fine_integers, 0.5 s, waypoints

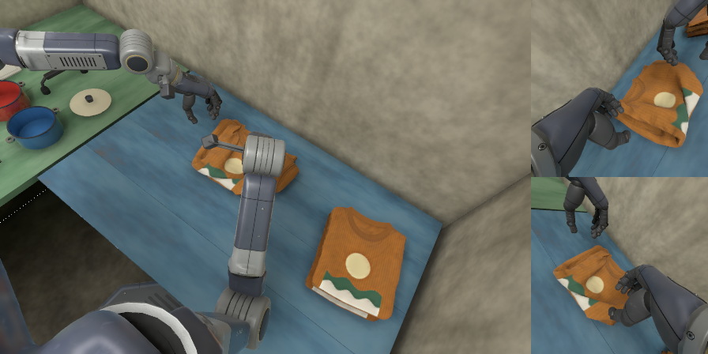R 505 -31 907, -3 10 -99, 89 45 2, 36, tips 15 22 125, 21 72 125, 4 72 125, -12 73 121, -28 75 110. L 546 160 907, -3 -10 -99, -89 46 -2, 36, tips 15 -21 125, 21 -72 126, 4 -72 125, -13 -73 121, -27 -75 109. Base. Camera 145 -267 1531, 48 24 -84, 59 -80 11
50470,-3112,90747,-16043,-26033,-1088,3570,1504,2160,12452,2060,7232,12505,416,7227,12489,-1214,7300,12131,-2770,7544,10958,54593,15971,90738,15936,-26159,1123,3594,1496,-2122,12453,2126,-7202,12560,431,-7231,12521,-1259,-7294,12122,-2734,-7468,10934,0,0,0

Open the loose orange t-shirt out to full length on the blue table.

51834,-3921,90690,-15026,-26723,-956,2792,1504,2560,12452,2060,6832,12505,416,6827,12489,-1214,6900,12131,-2770,7144,10958,55464,15709,90611,15142,-26730,1044,3789,1496,-2022,12453,2126,-7302,12560,431,-7331,12521,-1259,-7394,12122,-2734,-7568,10934,-23,4,2
